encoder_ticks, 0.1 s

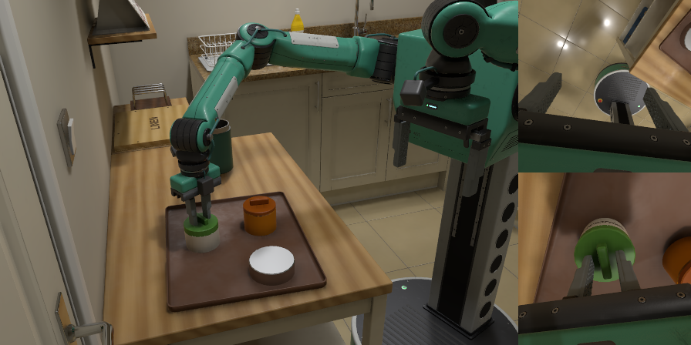R joints 104 24 -124 67 -67 70 115, 737 -214 81, 0 0 -100, -98 -18 0, 30. L joints 127 46 -109 93 -65 97 -136, 587 285 346, 0 0 -100, 0 -100 0, 110. Torso joints 615. Base. Camera 1133 643 661, -49 -74 -45, -82 57 -4
3227,2324,639,2812,1289,2842,3352,30,3491,2575,806,3108,1309,3152,503,110,615,0,0,2048

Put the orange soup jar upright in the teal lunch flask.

3229,2326,640,2814,1288,2842,3352,30,3491,2576,806,3109,1309,3152,503,110,615,0,0,2048
